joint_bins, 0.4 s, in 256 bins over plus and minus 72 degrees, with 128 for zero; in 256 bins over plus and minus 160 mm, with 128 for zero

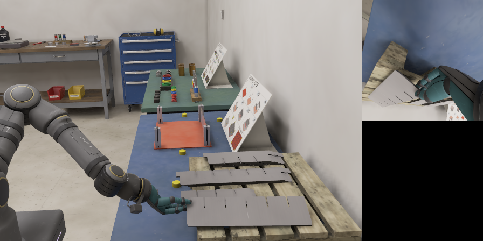R joints 92 -57 107 135 -29 -47 -73, 517 131 916, 100 -1 0, 0 49 -87, 0, tips 12 33 104, 21 43 105, 5 44 105. Torso joints 527. Base. Camera 482 -742 1444, 3 95 -32, 100 -4 -3

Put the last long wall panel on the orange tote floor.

150 138 135 132 131 94 139 1 128 128 128 128 128 128 128 128 128 128 128 128 128
